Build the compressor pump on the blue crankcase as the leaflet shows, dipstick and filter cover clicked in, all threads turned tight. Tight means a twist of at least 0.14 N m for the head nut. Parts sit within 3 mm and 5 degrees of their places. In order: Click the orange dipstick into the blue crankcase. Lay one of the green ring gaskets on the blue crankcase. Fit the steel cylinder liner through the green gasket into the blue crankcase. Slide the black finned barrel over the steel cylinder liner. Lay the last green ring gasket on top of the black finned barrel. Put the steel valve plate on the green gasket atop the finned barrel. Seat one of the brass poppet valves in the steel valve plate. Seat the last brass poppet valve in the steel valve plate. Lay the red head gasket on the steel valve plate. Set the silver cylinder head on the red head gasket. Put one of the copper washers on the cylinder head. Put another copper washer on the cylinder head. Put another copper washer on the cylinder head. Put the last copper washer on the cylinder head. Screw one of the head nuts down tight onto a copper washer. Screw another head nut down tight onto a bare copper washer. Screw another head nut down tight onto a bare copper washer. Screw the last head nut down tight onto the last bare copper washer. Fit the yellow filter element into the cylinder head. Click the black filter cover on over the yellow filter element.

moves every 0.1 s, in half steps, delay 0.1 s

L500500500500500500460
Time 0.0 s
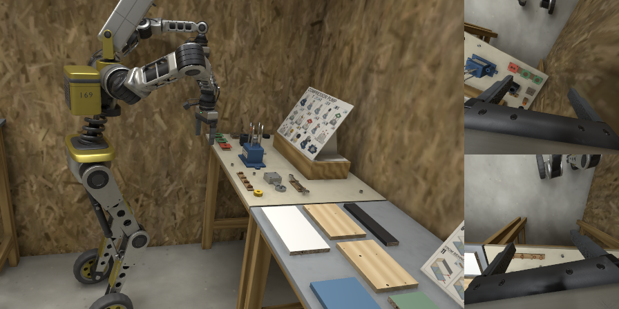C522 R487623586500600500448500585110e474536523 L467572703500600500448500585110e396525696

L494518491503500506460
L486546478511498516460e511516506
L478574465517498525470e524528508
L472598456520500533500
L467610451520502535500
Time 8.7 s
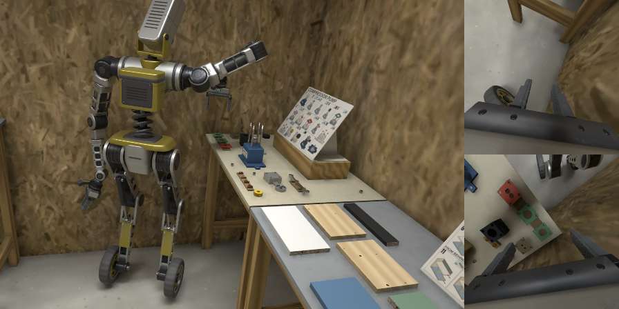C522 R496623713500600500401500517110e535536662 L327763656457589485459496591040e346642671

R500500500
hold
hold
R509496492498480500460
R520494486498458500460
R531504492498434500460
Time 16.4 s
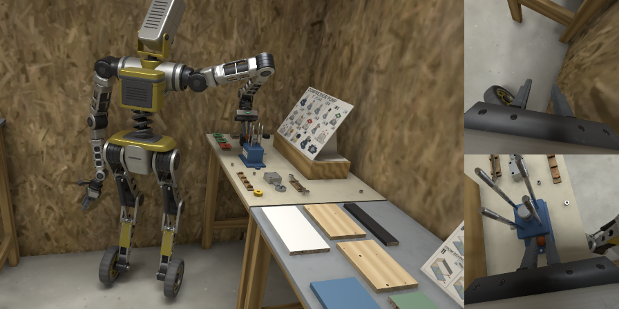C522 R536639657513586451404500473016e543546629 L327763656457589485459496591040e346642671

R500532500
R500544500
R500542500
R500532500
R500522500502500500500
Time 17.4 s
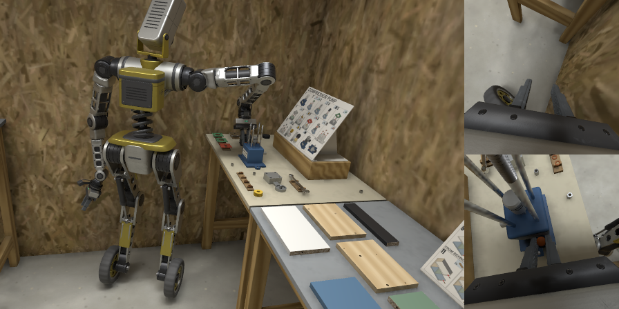C522 R536649657513586451404500473016e546555631 L328763656457589485459496591040e346643671

hold
hold
R500500500
R500500500500500500500
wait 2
R500500500500500500540
R500500500500500500540
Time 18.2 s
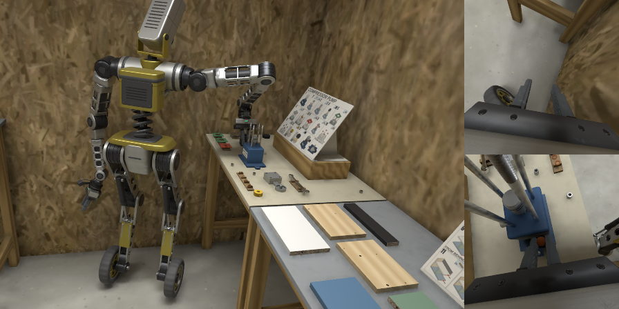C522 R536649657513586452404500473022e546555631 L327763656457589485459496591040e346642671

R500500500500500500536
hold
hold
hold
R500492500
R500470500
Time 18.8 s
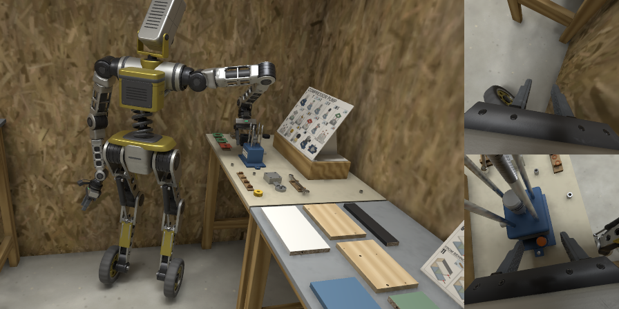C522 R536649657513587452404500473073e546555631 L327763656457589485459496591040e346642671

R500446500
R500426500
R498412498
R500402500
R500398500
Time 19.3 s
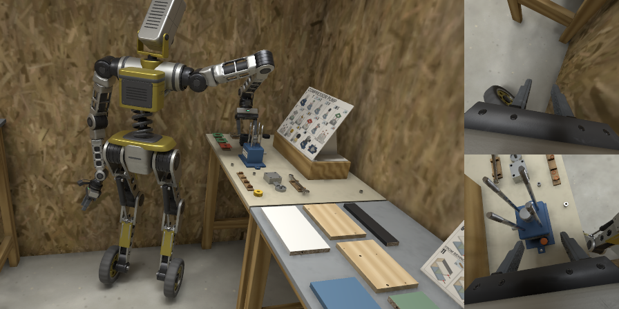C522 R536633656513587452404500473073e540541627 L327763656457589485459496591040e346642671

R500402500
R500414500
R500436500
R500460500
R502482500
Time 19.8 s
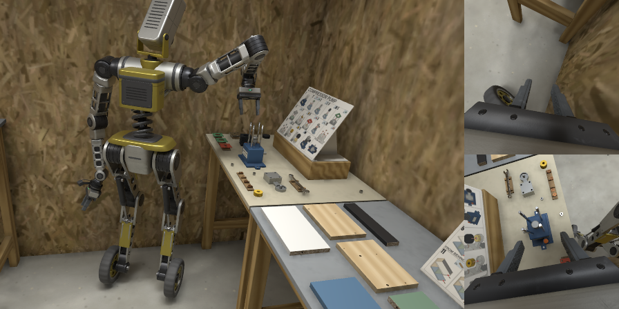C522 R536608656513587452404500473073e530528619 L327763656457589485459496591040e346643671

hold
hold
hold
B500500503
B500500514
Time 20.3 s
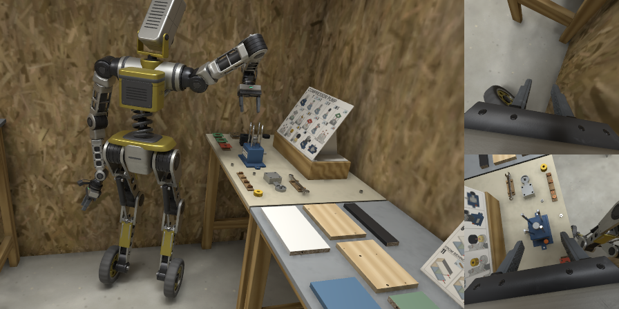C522 R536606657513586452404500473073e529527618 L327763656457589485459496591040e346642671

B500500530
R498500502 B500500546
L500500498 B500500557
R498500502 B500500562
B500500560
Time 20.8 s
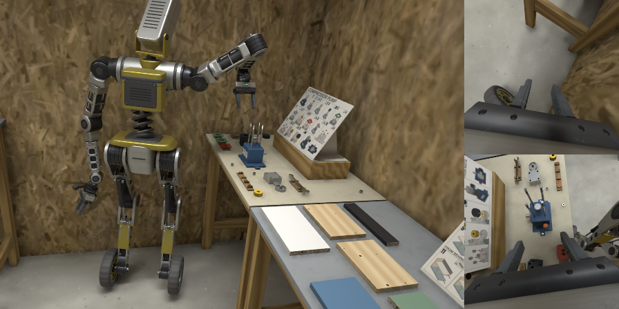C522 R532606675521586454409500459073e531527633 L325763642460589478445496583040e342642662

B500500553
B500500541
B500500524
R502500498
L500500502
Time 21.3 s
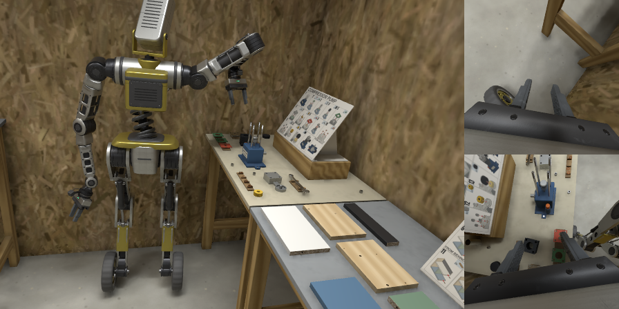C522 R524606693527586458416500445073e530527654 L326763628464589472433496574040e338642648

hold
hold
hold
R495500509500488500500
R491502520498472498500
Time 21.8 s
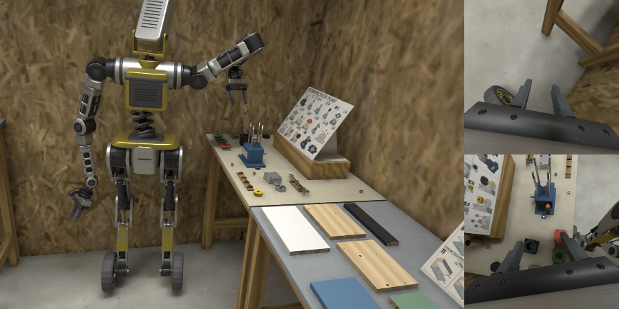C522 R524606692528586458417500444073e530527654 L326763628464589472433496574040e339643648

R495518529495454497500
R502536536495442495500
R509548541497434494500
R510552543497432494500
R510554543499432492500
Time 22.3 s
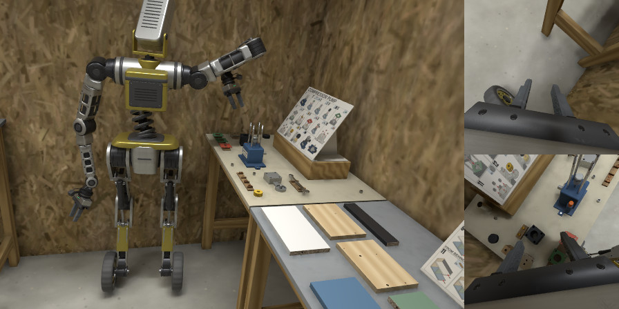C522 R525615702549584475455499411073e533532663 L326763628464589472433496574040e339643648

R508556543499432492500
R507556541499432494500
R507556541501432494500
R507554537503432493500
R504552534503432493500
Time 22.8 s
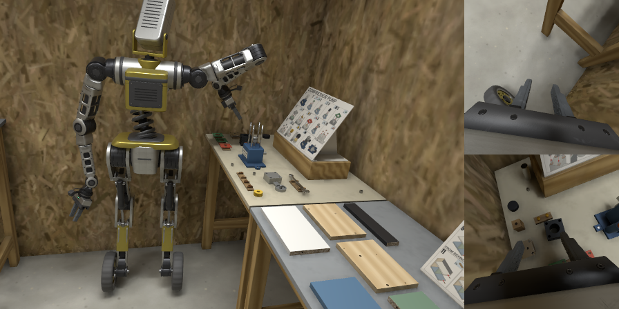C522 R527630713560579511519499402073e536540671 L326763628464589472433496574040e338642648

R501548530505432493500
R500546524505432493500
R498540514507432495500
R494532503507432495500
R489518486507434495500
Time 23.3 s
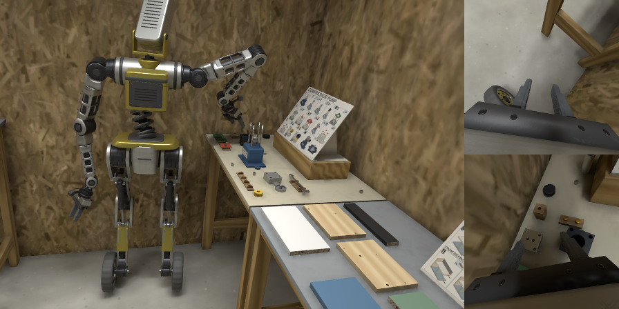C522 R527643720544575550575500434073e536541673 L326763628464589472433496574040e338643648

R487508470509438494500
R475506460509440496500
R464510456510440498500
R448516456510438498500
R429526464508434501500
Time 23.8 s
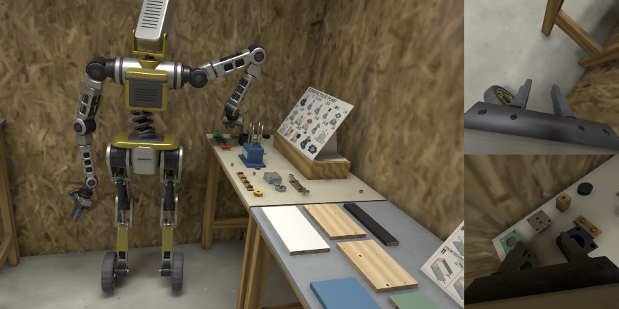C522 R520646710510568572599500487073e536539670 L326763628464589472433496574040e338643648

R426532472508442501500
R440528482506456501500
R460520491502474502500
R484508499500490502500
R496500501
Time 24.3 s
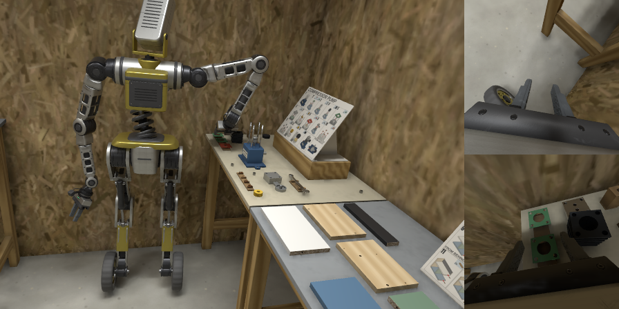C522 R505653704479564574596500527073e540549670 L326763628464589472433496574040e339643648

hold
R500500500
R500512500
R500530500
R500538498
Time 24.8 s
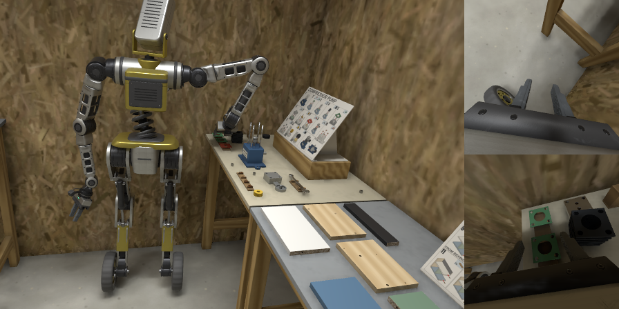C522 R505655704479564574596500527073e540551670 L326763628464589472433496574040e339643648

R500532498
R500520500
R500508500502500498500
R500502500
hold
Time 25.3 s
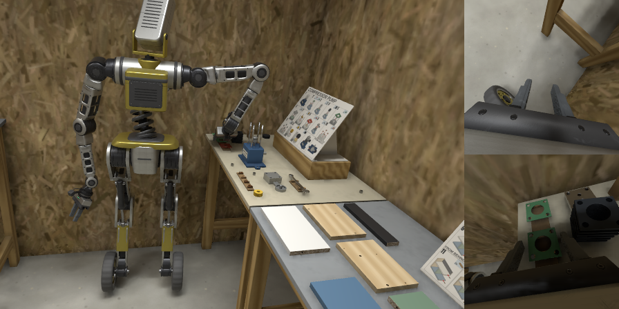C522 R505661704479564574596499527073e542559669 L326763628464589472433496574040e338642648

hold
R500500500498500500460
R500500500498500500460
R500500500500500500460
R500500500500500500490
R500486500500500500490
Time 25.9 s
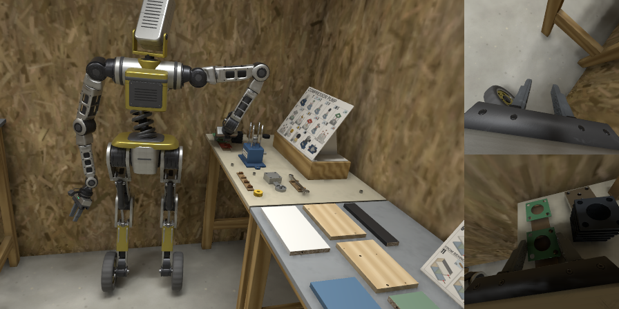C522 R505661704479564574596500527059e542559669 L326763628464589472433496574040e338643648

R500462500502500500490
R511448504502510500500
R533446513500524500500
R558442520500540500500
R579436525500556500500
